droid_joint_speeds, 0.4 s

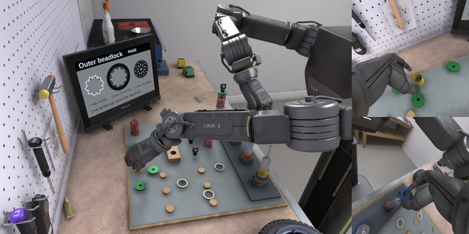R joints 100 28 -94 110 123 -57 -36, 370 39 193, -7 -1 -100, -36 93 2, 20, tips 13 15 104, 12 57 105, 5 38 54, -8 35 49, -18 34 44. L joints 91 10 -117 55 75 -35 80, 712 22 58, 5 -34 -94, -98 -19 1, 28, tips 13 -11 105, 12 -67 105, 5 -36 62, -8 -34 55, -18 -33 50. Torso joints 767. Base. Camera 717 581 601, -16 -81 -57, -98 18 3

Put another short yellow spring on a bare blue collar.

[0.00, 0.00, 0.00, 0.00, 0.00, 0.00, 0.00, 0.94, 0.000, 0.000, 0.000, 0.000, 0.000, 0.000, 0.000, 0.000, 0.000, 0.000, 0.000, 0.000, 0.000, 0.000, 0.000, -0.02, 0.00, 0.01, -0.03, 0.02, 0.01, -0.05, 0.65, 0.000, 0.000, 0.000, 0.000, 0.000, 0.000, 0.000, 0.000, 0.000, 0.000, 0.000, 0.000, 0.000, 0.000, 0.000, 0.000, 0.000, 0.000, 0.000]
